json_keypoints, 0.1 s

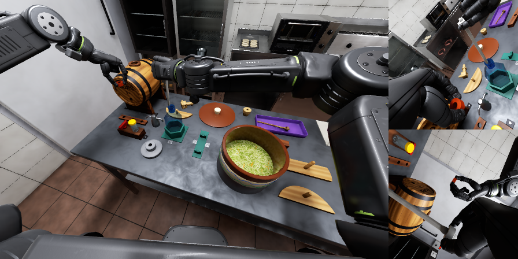R 583 136 347, 96 17 -23, -17 99 2, 10, tips 14 22 104, 13 53 105, 5 37 53, -8 36 47, -18 35 43. L 563 305 303, 0 0 -100, -77 63 0, 16, tips 13 -23 105, 20 -50 106, 5 -52 106, -9 -36 47, -18 -36 43. Base. Head 3 49. Camera 132 6 548, 66 4 -75, 6 -100 0
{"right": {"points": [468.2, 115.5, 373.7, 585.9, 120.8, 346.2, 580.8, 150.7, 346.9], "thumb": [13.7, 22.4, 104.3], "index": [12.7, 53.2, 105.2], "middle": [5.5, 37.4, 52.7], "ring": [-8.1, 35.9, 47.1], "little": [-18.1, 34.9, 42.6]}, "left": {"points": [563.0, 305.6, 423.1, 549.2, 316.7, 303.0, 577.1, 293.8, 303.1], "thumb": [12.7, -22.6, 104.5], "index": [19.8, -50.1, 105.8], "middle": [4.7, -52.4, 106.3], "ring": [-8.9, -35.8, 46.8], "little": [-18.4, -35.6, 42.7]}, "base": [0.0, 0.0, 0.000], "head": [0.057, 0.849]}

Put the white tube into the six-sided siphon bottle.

{"right": {"points": [468.0, 115.7, 366.3, 584.8, 126.1, 339.0, 581.5, 145.8, 339.4], "thumb": [14.9, 34.2, 101.3], "index": [14.9, 42.5, 101.5], "middle": [5.5, 37.0, 53.5], "ring": [-8.2, 35.6, 47.3], "little": [-17.8, 34.9, 42.6]}, "left": {"points": [562.9, 305.7, 423.1, 555.0, 312.0, 303.0, 571.3, 298.7, 303.1], "thumb": [13.2, -37.0, 100.6], "index": [18.7, -44.8, 103.8], "middle": [5.4, -43.3, 101.9], "ring": [-9.1, -36.0, 46.5], "little": [-17.8, -34.8, 43.5]}, "base": [0.2, 0.0, 0.000], "head": [0.056, 0.846]}
